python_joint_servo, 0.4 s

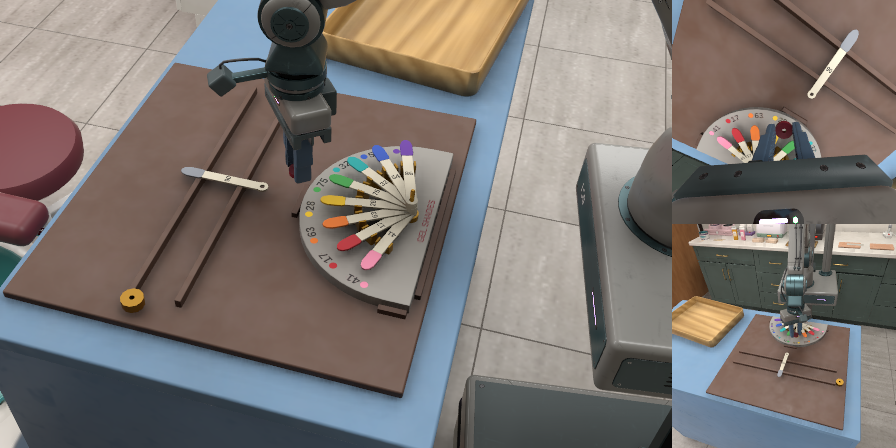R joints -1 29 1 107 -1 44 -27, 547 18 982, 0 0 -100, 49 -87 0, 23. Torso joints 564. Camera 401 770 1657, 9 -69 -71, -99 -14 2
arm.servo_j([-0.018, 0.502, 0.022, 1.866, -0.010, 0.775, -0.464])
arm.gripper.move(0.023)
torso.move(0.564)

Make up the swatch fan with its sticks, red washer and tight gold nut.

arm.servo_j([0.024, 0.286, 0.103, 2.235, -0.043, 0.633, -0.693])
arm.gripper.move(0.000)
